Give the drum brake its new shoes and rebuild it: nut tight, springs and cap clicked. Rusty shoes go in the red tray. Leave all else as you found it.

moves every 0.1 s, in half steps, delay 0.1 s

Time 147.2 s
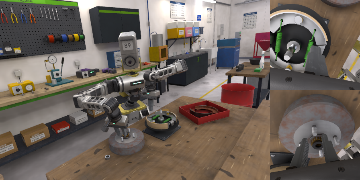C517 R474622441511594532406500533028e415577472 L513610482494600492420500560000e573553528

L406536443482474513500
L408534443480474511500
L412532445482474509500
L419530452482478507500
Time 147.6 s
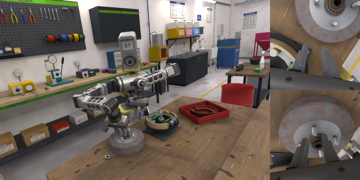C517 R474622441511594532406500533028e415577472 L493617470489597477410500543028e556556521

L441524464486484506500e444512488
L465514477490490504500e464504495
L484506488494494504500e484500498
L496502496498498502500
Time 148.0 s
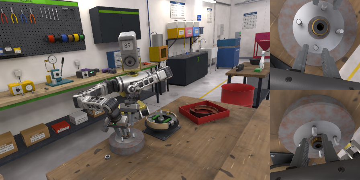C517 R474622441511594532406500533028e415576472 L482621463489594468406500533028e548558520

hold
hold
R498508500 L500506498
R498516500500502500500 L500516496500502500500
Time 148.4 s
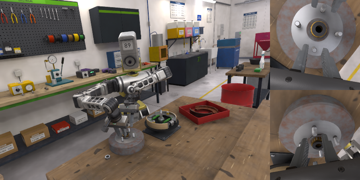C517 R474622441511594532406500533028e415577472 L482622462488594467405500533028e548558519

R498526500 L500528498
R498532500 L500536500
R500530500 L498530500
R500520500 L500520500
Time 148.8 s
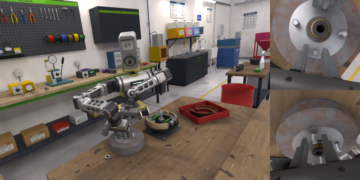C517 R474628441511594532406500534028e415579472 L482628462488594467406500534028e547562519

R500510502 L500512500
R500506500
hold
hold
